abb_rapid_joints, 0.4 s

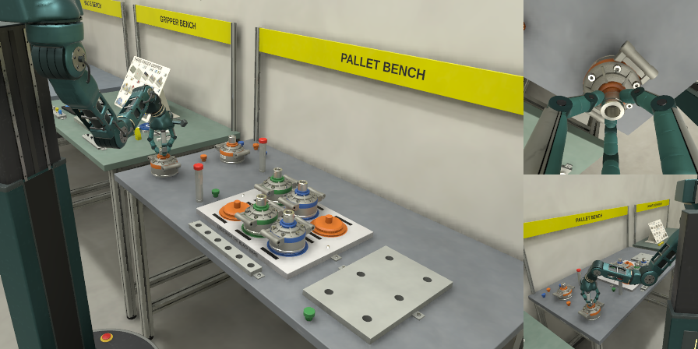R joints -100 31 79 -20 -76 -149, 26 524 80, 0 -1 -100, -37 -93 1, 25, tips 0 -19 152, 20 11 152, -18 10 152. Torso joints 761. Base. Camera 990 -950 764, -32 85 -41, 93 36 2
MoveAbsJ [-99.9,31.4,78.9,-20.3,-75.9,-149.3], vmax, fine, tool0;
g_MoveTo 24.7;
Set_thumb [0.0,-18.8,152.2];
Set_index [19.6,11.3,151.7];
Set_middle [-17.8,10.3,152.4];
Set_torso [761.4];
Set_base [0.0,0.0,0.0];

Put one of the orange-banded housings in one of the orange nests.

MoveAbsJ [-98.6,33.5,88.7,-20.8,-87.4,-151.9], vmax, fine, tool0;
g_MoveTo 9.2;
Set_thumb [0.0,9.8,135.2];
Set_index [-12.9,-7.7,128.2];
Set_middle [16.8,-10.3,125.9];
